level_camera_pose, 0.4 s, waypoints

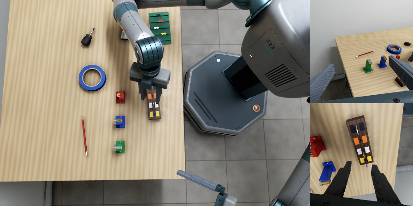R -9 914 153, 1 92 -39, 95 -12 -27, 47. L 64 759 -169, -85 40 34, 30 -17 94, 128. Camera 1036, 1 99 15, 100 -1 0
R498728288501592461595488473047 L516690208415540534530483594128

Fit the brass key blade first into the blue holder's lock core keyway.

R501735285503596472600500509045
